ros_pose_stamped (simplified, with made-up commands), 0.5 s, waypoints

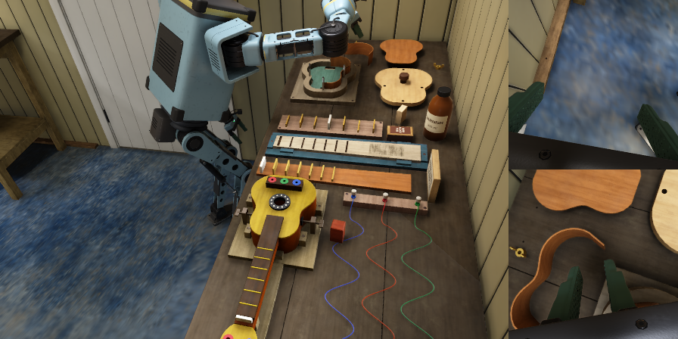R 633 -235 1034, 47 -13 -87, -25 -97 1, 27. L 260 272 361, 38 -36 -85, -70 -72 -1, 110. Base. Camera -541 -1515 1825, 32 68 -66, 86 -51 -10
right_pose: {position: {x: 0.6329, y: -0.2349, z: 1.0343}, orientation: {x: 0.960, y: -0.120, z: 0.249, w: 0.034}}
right_gripper: {position: 0.0267}
left_pose: {position: {x: 0.2596, y: 0.2722, z: 0.3608}, orientation: {x: 0.891, y: -0.363, z: 0.255, w: 0.098}}
left_gripper: {position: 0.1100}
base: {forward: 0.0000, left: 0.0000, turn_left: 0.000}

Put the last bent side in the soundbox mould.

right_pose: {position: {x: 0.7057, y: -0.1789, z: 1.0263}, orientation: {x: 0.884, y: -0.393, z: 0.231, w: 0.104}}
right_gripper: {position: 0.0297}
left_pose: {position: {x: 0.2596, y: 0.2719, z: 0.3612}, orientation: {x: 0.891, y: -0.363, z: 0.255, w: 0.098}}
base: {forward: -0.0001, left: -0.0001, turn_left: 0.000}
